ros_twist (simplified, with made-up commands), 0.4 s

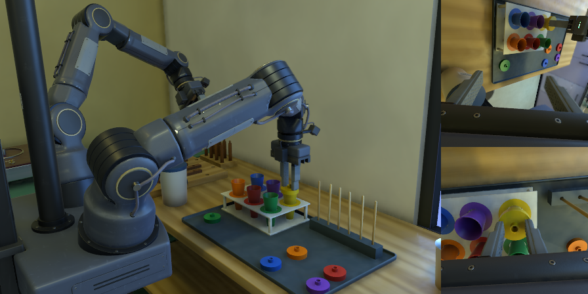R 605 -80 915, 0 0 -100, 0 -100 0, 30. L 519 231 1059, 1 -65 -76, 0 -76 65, 91. Base. Camera -244 -947 1380, 55 78 -28, 81 -58 -4

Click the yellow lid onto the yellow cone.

right_twist: {linear: {x: -0.004, y: 0.003, z: 0.024}, angular: {x: 0.00, y: 0.00, z: 0.00}}
right_gripper: {position: 0.030}
left_twist: {linear: {x: 0.000, y: 0.000, z: 0.000}, angular: {x: 0.00, y: 0.00, z: 0.00}}
left_gripper: {position: 0.091}
cmd_vel: {linear: {x: 0.000, y: 0.000}, angular: {z: 0.000}}
